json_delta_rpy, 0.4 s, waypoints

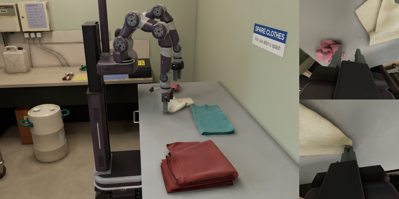R 305 -276 824, -1 0 -100, -12 -99 0, 4. L 434 22 934, 0 1 -100, -66 -75 -1, 42. Base. Camera 79 -1796 1534, 8 92 -38, 100 -9 -2

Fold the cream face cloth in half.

{"right": {"position": {"x": -0.2, "y": -0.1, "z": -0.2}, "rotation": {"roll": -0.1, "pitch": 0.0, "yaw": 0.1}, "grip": 0.03}, "left": {"position": {"x": -36.6, "y": -47.9, "z": -32.7}, "rotation": {"roll": -0.6, "pitch": 0.5, "yaw": 14.9}}, "base": {"forward": 0.0, "left": 0.1, "turn_left": 0.0}}
